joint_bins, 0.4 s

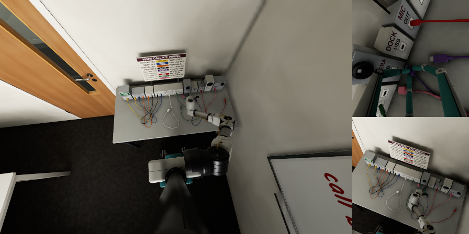R joints 45 37 -87 79 0 -50 -84, 721 -252 18, 71 -15 -69, -67 15 -73, 13, tips 0 -8 197, 14 4 199, -15 4 199. Torso joints 484. Base. Camera 33 -15 1203, 36 -4 -93, -13 -99 0

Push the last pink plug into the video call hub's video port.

128 128 128 128 128 128 128 45 128 117 130 133 132 128 122 133 128 128 128 128 128
